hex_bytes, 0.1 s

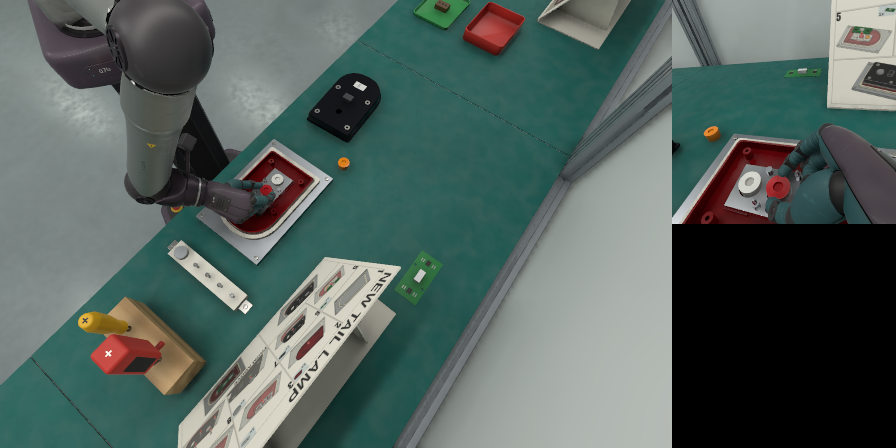R -166 714 380, 46 69 56, 78 -1 -62, 13, tips 15 28 124, 15 66 125, 7 45 63, -10 42 56, -22 42 51. Base. Camera 753, 0 92 39, 100 0 0

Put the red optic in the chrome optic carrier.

800800800800800800E707F37CD80D80082680D800800800800800800800800800800800800
